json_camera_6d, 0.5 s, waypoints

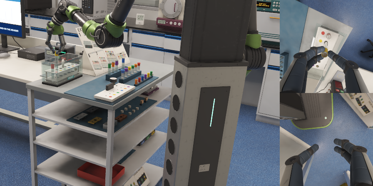R 362 195 1696, -6 94 33, -32 -33 89, 39, tips 0 -29 145, 12 28 147, -12 28 147. L -439 -220 1746, -5 95 32, -99 -10 14, 6, tips 0 11 145, 12 -12 146, -12 -13 146. Base. Camera 1435, 7 -94 -33
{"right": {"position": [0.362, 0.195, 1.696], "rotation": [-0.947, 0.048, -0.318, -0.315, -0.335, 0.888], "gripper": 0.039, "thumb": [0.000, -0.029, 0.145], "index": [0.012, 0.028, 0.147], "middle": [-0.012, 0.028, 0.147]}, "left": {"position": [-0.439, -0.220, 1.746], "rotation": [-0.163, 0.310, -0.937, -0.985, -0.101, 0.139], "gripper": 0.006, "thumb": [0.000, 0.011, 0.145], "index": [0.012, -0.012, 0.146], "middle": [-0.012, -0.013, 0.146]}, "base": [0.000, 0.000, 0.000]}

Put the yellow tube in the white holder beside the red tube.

{"right": {"position": [0.361, 0.195, 1.696], "rotation": [-0.947, 0.049, -0.318, -0.315, -0.334, 0.888], "gripper": 0.040, "thumb": [0.000, -0.029, 0.146], "index": [0.012, 0.028, 0.147], "middle": [-0.012, 0.028, 0.147]}, "left": {"position": [-0.443, -0.172, 1.764], "rotation": [-0.163, 0.301, -0.940, -0.986, -0.078, 0.146], "gripper": 0.000, "thumb": [0.000, 0.005, 0.143], "index": [0.012, -0.008, 0.145], "middle": [-0.012, -0.008, 0.144]}, "base": [0.000, 0.000, 0.000]}
